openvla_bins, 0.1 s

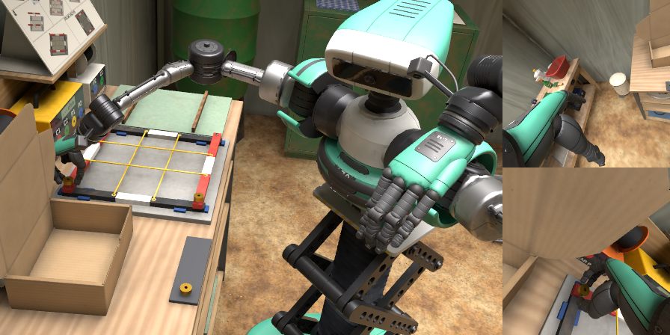R -447 28 1302, -8 83 55, -98 -16 9, 27, tips 14 27 124, 24 68 125, 6 69 125, -10 42 58, -22 41 52. L 195 69 715, -9 83 55, 80 -27 54, 96, tips 15 12 123, 21 -106 124, 4 -106 125, -13 -107 122, -28 -104 102. Base. Camera 1701, 9 -83 -55

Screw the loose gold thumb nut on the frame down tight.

128 128 128 131 98 108 81 128 128 128 128 127 129 128 128 128 128 127 129 128 127 129 128 128 128 128 128 128 255 128 128 128 128 128 128 128 128 128 128 128 128 128 128 128 128 128 128
